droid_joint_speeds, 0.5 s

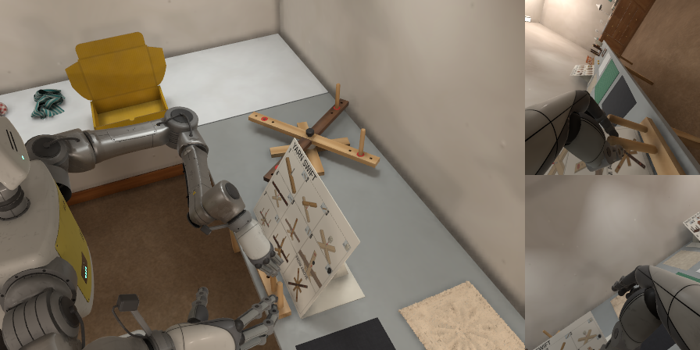R joints 13 63 55 129 -95 91 -93, 423 -370 456, 53 73 -43, 81 -59 0, 104, tips 9 -10 133, 25 112 135, 7 113 135, -11 113 131. L joints 71 34 -79 118 36 -50 21, 566 -119 126, 42 -8 -91, -7 99 -12, 4, tips 16 -34 134, 18 -61 135, 7 -48 77, -11 -43 68. Torso joints 685. Base. Camera 362 -786 1125, 21 70 -69, 94 -34 -6

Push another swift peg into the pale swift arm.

[0.00, 0.00, 0.00, 0.00, 0.00, 0.00, 0.00, 0.00, 0.000, 0.000, 0.000, 0.000, 0.000, 0.000, 0.000, 0.000, 0.000, 0.000, 0.000, 0.000, 0.13, 0.37, 0.15, 0.28, 0.30, -0.08, 0.01, 1.00, 0.000, -0.002, 0.001, 0.000, 0.000, 0.000, 0.000, 0.000, -0.008, 0.000, -0.002, -0.010, 0.002, 0.000, 0.000, 0.000]
